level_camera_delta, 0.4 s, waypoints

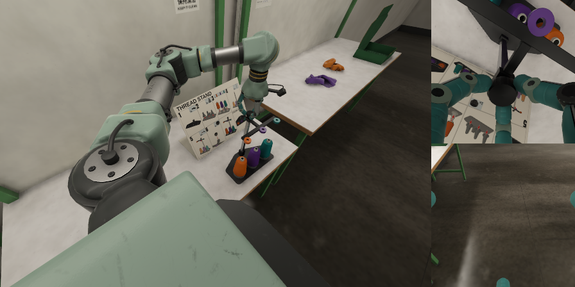R 637 221 -158, 74 34 58, 40 47 -79, 142, tips 0 -82 147, 71 41 147, -71 41 147. L 139 416 508, 0 100 0, 17 0 -99, 26, tips 0 21 146, 18 -11 146, -18 -10 146. Base. Head 50 50. Camera 712, 0 77 64, 100 0 0

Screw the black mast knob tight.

R500500500500500500500t500500500 L500502501500602501485t500487494i483511491m515508492 B500500500
